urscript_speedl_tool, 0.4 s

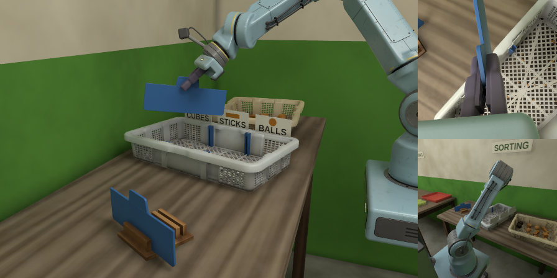R -58 145 909, -72 67 -19, -25 0 97, 3. Base. Camera 374, 0 30 95, 100 0 0

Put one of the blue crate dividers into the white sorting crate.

speedl(in_tool([-0.031, 0.094, -0.025, 0.53, -0.16, -0.51]), a=5)
rq_move(254)
set_base([0.000, 0.000, 0.000])
